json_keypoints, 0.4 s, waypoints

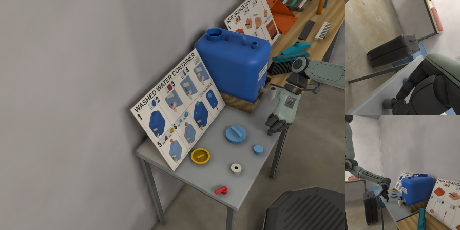R 371 66 45, 34 25 -91, -58 81 0, 0, tips 19 41 149, 22 67 150, 8 52 88, -13 49 78. Camera -21 787 935, 59 -38 -71, -62 -77 -10
{"arm": {"points": [329.7, 36.1, 153.8, 376.3, 57.8, 44.9, 364.7, 74.0, 44.9], "thumb": [19.3, 40.8, 148.7], "index": [22.1, 67.0, 150.4], "middle": [8.2, 52.2, 87.9], "ring": [-13.4, 48.6, 78.1]}}

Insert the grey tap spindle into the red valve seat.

{"arm": {"points": [329.1, 36.3, 183.6, 376.3, 57.8, 74.9, 364.7, 74.1, 74.9], "thumb": [21.4, 56.9, 143.7], "index": [24.3, 51.0, 144.4], "middle": [8.2, 51.5, 81.6], "ring": [-13.4, 48.6, 73.7]}}
